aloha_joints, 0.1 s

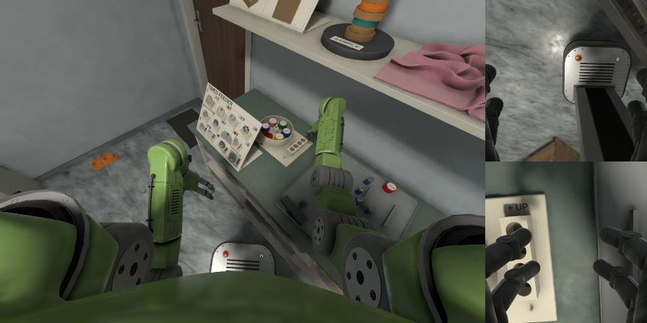R joints 12 29 30 44 135 111 -91, 662 -357 124, 17 -19 -97, -74 -67 1, 62, tips 19 -40 147, 18 39 147, -18 36 147, -18 -36 147. L joints 3 -63 88 92 110 159 -163, 325 212 180, 0 0 -100, 0 -100 0, 126, tips 18 74 147, 18 -74 147, -18 -74 147, -18 74 147. Torso joints 753. Base. Camera 102 4 785, 53 3 -85, 6 -100 0
[0.060, -1.100, 1.542, 1.598, 1.920, 2.780, -2.851, 1.00, 0.018, 0.074, 0.147, 0.018, -0.074, 0.147, -0.018, -0.074, 0.147, -0.018, 0.074, 0.147, 0.203, 0.506, 0.519, 0.769, 2.359, 1.935, -1.584, 0.49, 0.019, -0.040, 0.147, 0.018, 0.039, 0.147, -0.018, 0.036, 0.147, -0.018, -0.036, 0.147, 0.753, 0.000, 0.000, 0.000]

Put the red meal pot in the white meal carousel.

[0.059, -1.098, 1.542, 1.595, 1.920, 2.780, -2.851, 1.00, 0.018, 0.074, 0.147, 0.018, -0.074, 0.147, -0.018, -0.074, 0.147, -0.018, 0.074, 0.147, 0.290, 0.432, 0.560, 0.818, 2.360, 1.950, -1.630, 0.50, 0.019, -0.040, 0.147, 0.018, 0.039, 0.147, -0.018, 0.041, 0.147, -0.018, -0.041, 0.147, 0.753, 0.000, 0.000, 0.000]
